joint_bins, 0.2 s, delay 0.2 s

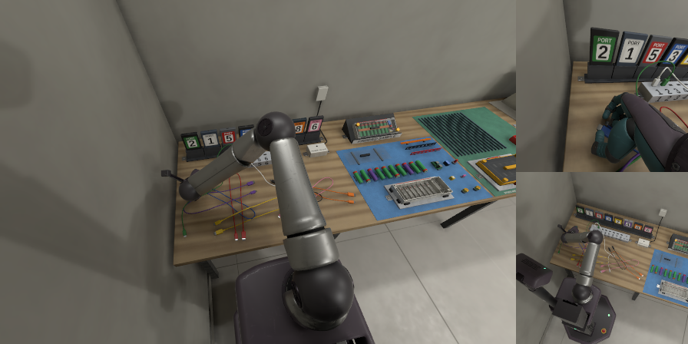R joints -4 70 48 95 54 -56 -22, 573 327 11, 22 41 -89, 88 -47 0, 13, tips 17 28 107, 17 66 108, 6 44 74, -10 40 66, -21 39 59. Torso joints 684. Base. Camera 16 140 763, 60 -12 -79, -19 -98 0

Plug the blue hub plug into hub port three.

126 129 128 129 131 119 137 33 128 128 128 128 128 128 128 128 128 128 128 128 128 128 128 128 128 128 128
